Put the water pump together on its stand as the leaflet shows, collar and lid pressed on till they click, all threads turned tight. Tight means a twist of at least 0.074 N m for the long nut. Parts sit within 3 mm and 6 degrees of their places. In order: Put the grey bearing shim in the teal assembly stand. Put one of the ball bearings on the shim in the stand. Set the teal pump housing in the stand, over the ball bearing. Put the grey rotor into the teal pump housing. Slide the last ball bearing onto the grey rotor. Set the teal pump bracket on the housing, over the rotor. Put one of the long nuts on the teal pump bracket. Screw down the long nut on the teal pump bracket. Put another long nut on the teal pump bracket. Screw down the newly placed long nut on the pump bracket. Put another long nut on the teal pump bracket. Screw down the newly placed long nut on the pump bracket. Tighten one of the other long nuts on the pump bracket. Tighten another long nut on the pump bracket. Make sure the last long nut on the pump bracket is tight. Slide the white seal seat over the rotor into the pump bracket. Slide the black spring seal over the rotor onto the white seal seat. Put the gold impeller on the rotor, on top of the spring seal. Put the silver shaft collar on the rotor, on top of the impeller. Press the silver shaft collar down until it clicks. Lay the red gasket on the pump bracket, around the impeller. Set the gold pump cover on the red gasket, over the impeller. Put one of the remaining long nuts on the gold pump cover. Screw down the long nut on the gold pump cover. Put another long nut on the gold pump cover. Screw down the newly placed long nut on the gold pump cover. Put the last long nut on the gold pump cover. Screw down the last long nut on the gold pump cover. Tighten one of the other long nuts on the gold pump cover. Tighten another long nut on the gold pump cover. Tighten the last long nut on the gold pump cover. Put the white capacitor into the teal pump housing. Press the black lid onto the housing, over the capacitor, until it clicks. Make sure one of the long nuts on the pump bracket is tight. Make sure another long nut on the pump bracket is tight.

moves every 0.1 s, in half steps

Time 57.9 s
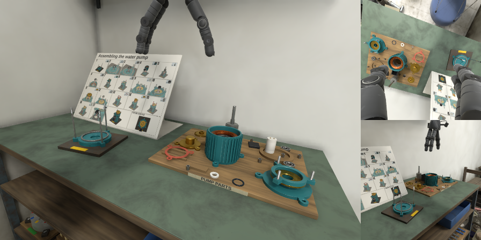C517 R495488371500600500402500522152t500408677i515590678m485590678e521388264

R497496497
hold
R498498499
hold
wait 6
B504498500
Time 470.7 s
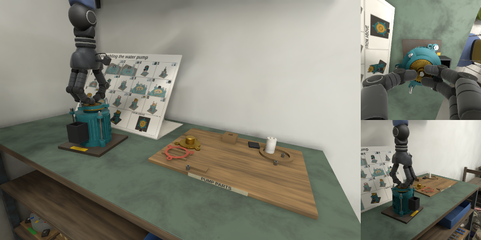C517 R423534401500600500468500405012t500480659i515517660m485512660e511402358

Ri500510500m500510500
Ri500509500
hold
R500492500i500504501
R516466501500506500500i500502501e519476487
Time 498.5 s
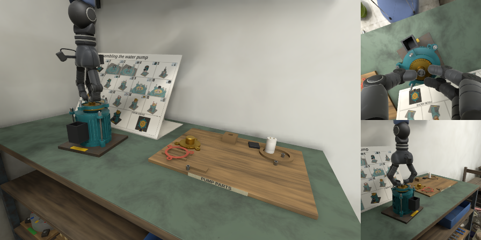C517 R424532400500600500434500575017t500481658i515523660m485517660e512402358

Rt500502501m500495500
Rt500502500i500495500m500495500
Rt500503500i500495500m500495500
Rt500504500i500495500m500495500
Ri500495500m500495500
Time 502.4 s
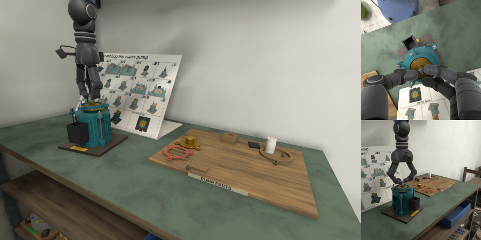C517 R424528400500600500434500575013t500481659i515517660m485515660e512401357

R497442497t500496500i500505500m500508500
R499450498
R498470499
hold
hold
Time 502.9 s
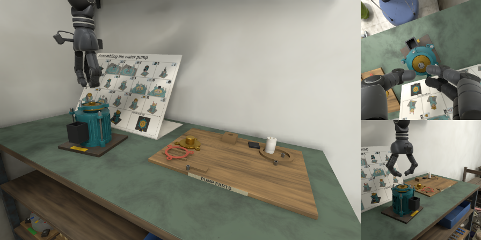C517 R424520400500600500434500575020t500478659i515520660m485521660e513395356

hold
Ri500501501m500500501
Rt500492508i500508508m500508508
Rt500471519i500530518m500529518
Rt500449519i500547518m500547518
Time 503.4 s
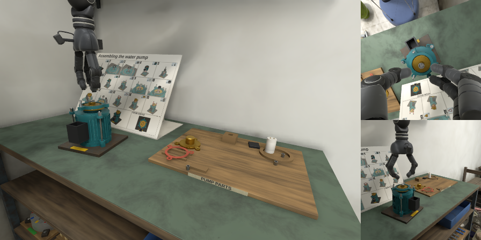C517 R424520400500600500434500575059t500458674i515540675m485540675e513395356

Rt500448509i500553509m500553509
Rt500464500
Rt500479497i500520498m500521498
Ri500511498m500510498
Rt500496499
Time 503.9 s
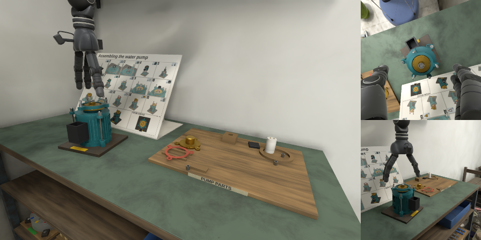C517 R424520400500600500434500575152t500408677i515589678m485589679e513395356

R501494496t500503499i500497499m500497499
R519474493500496500500t500512500i500488500m500489500e522480483
R544456486500490500500i500489500m500489500e541466466
R578464475500484500500t500510499i500489499m500489499e566472445
R608486467500478500500t500507499i500489499m500490499e585486425
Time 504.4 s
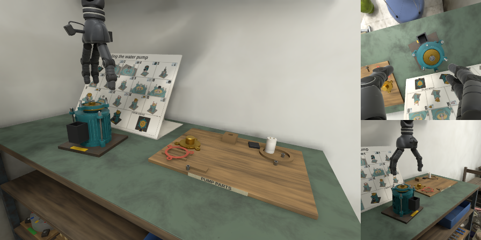C517 R437514396500600500427500568129t500422677i515574678m485574678e522390349

R621500465500476500500t500506500i500489500m500489500e585496419
R619510464498476499500t500506500i500488500m500488500e581504418
R612526468498478499500t500507500i500487500m500487500e568512424
R605548469499478498500t500508500i500488500m500488500e566526426
R596564470501480498500t500508500i500489500m500488500e555536433
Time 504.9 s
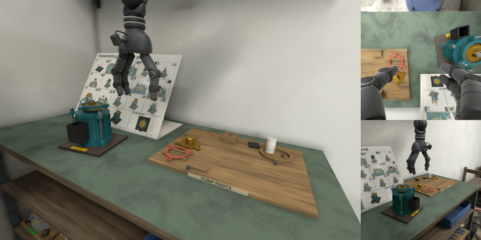C517 R468522387500600500414500551100t500433677i515556678m485556678e543391328

R589576474501482498500t500509500i500495500m500495500e544540444
R587586474501482498500t500509500i500495500m500496500e539546447
R585586475500482500500t500510500m500498500e536542448
R583586472500484500500t500498500i500499500m500499500e530540455
R578584477502484499500t500501500i500496500m500496500
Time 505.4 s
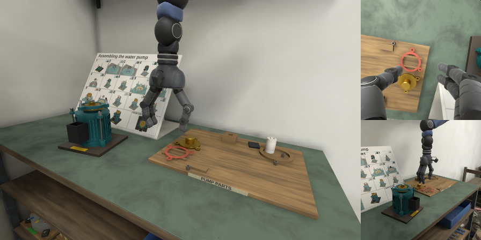C517 R492546381500600499407500536085t500442677i515550678m485550678e552402314

R558578480502488499500t500503499i500499500m500499500
R537560486502492499500
R517530492t500505500i500501500
R503508497t500502500i500499500m500499500
R496496499t500502500i500501500m500501500
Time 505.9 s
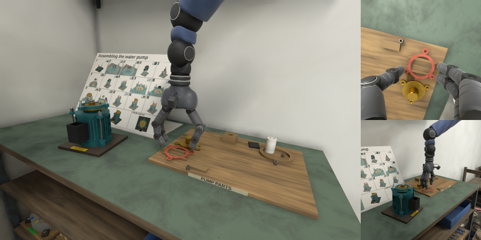C517 R500557379500600500405500531078t500448676i515548678m485549678e555409310

hold
hold
hold
R498516499
R496530499e492514512
R496528499500502500500
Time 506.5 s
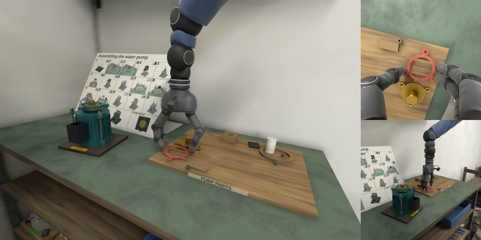C517 R500561379500600500405500531078t500448676i515549678m485550678e554410311

R498518499
hold
hold
hold
Rt500504500i500496500m500496500
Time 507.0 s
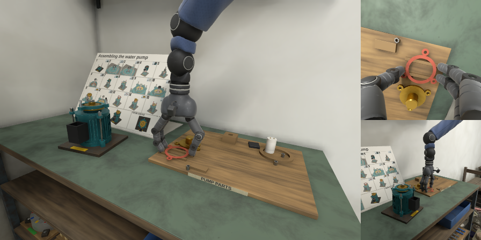C517 R500563379500600500405500532078t500449676i515550678m485550678e554411311

Rt500505500i500495500m500495500
Rt500505500m500495500
Rt500505500i500495500m500495500
Rt500505500m500495500
Rt500505500i500495500m500495500
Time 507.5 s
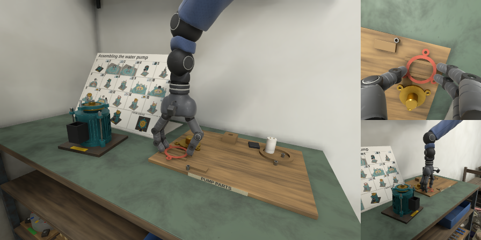C517 R500563379500600500405500532067t500455676i515547678m485543678e554411311

R499500498t500501500i500499500m500499500
Rt500503500i500497500m500497500
Rt500504499
Rt500505499i500495500m500496499
Rt500505499m500495499
R499498498t500505500i500494500
R499494498t500505500i500494500m500495500
R499492498t500505500i500493500m500495500
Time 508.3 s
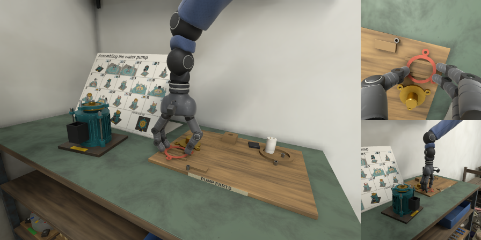C517 R499563379500600500405500532058t500462676i515546678m485539678e554411311

R499488498i500493499
R499480498
R499474498
R498472499
R498470499
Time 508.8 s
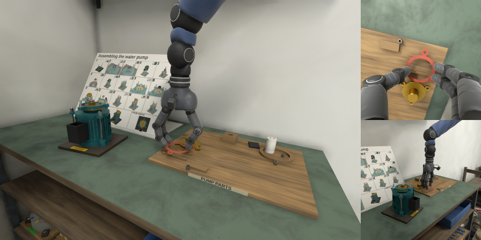C517 R500557379500600501405500532053t500463676i515540677m485538678e555409310

R496480499
hold
hold
R498496501
hold
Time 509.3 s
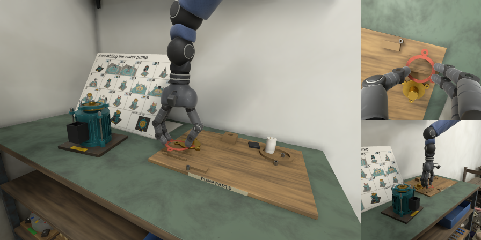C517 R500556379500600500405500532053t500463676i515540677m485538678e555408309

hold
hold
hold
R498496499
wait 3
R476476503500480500500
R451452511500460500500
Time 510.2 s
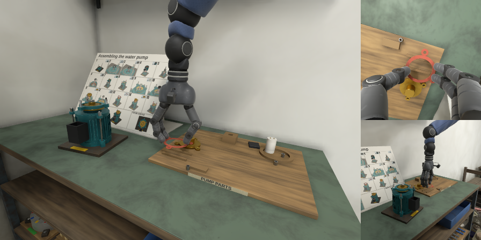C517 R497553380500600501402500522053t500463676i515540677m485537678e555407310

R428434518500442500500t500502499e474458546
R413426520498428499500e464450558
R403420524499418498500e458446563
R400422522498416499500e454446564
R399422524500414500500e448444564
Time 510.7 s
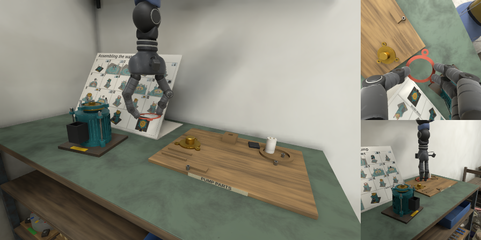C517 R473533386500600501412500453053t500463676i515540677m485538678e545393325

R399428524500414500500e444448563
R398426526498414499500e443448560
R395428525498412499500e433446564
R390448526498408499500e424452567
R383468530499402502500e412464572
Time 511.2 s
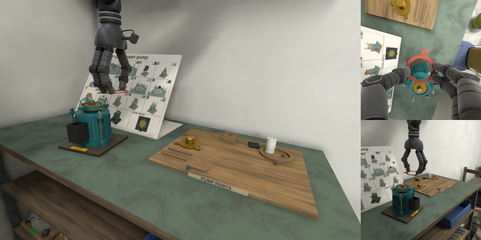C517 R444517393500600500478500402053t500463676i515540677m485538678e526378343

R383494530499402502500
R394514527500410500500
R422528517500434500500
R453528509500462500500
R479518502501482502500
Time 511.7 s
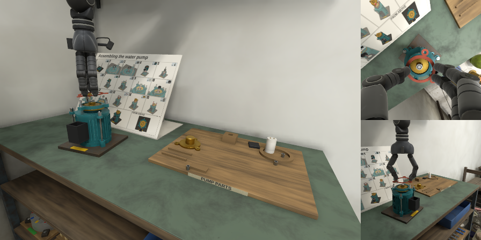C517 R423522399501600499539499408053t500463676i515540677m485538678e505377359

hold
hold
hold
R498506501500502500500
R499512504500504500500
